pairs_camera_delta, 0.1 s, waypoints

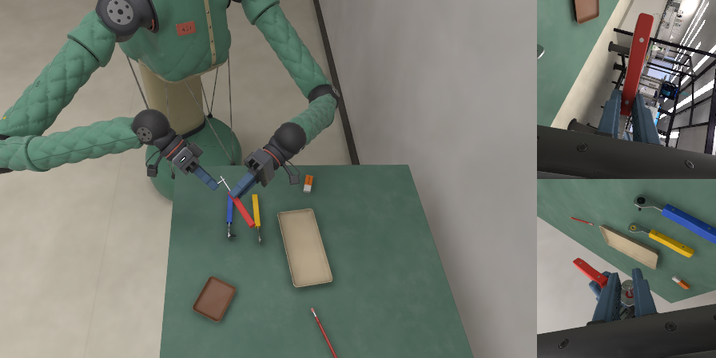R -144 13 994, 68 67 31, -24 -20 95, 16. L -82 39 968, -67 70 -23, -10 -39 -91, 15. Camera 1854, 8 -57 -82

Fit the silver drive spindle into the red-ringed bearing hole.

R: position x=+3 y=-2 z=+0 grip=-2 | L: position x=+0 y=+0 z=+0 rotation rx=+0.0 ry=+0.0 rz=-0.3 grip=-15
